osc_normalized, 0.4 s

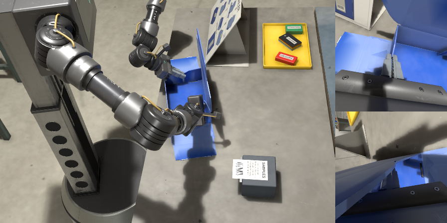R 499 -144 57, 28 74 -62, 1 -64 -76, 0. L 436 55 47, 77 2 -64, 2 -100 0, 2. Base. Camera 422 -1224 1259, -4 67 -75, 99 -6 -11

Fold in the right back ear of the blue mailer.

[-0.333, -0.184, 0.242, 0.001, 0.133, 0.160, 0.99, 0.000, 0.000, 0.000, 0.000, 0.000, 0.000, 1.00, 0.000, 0.000, 0.000]
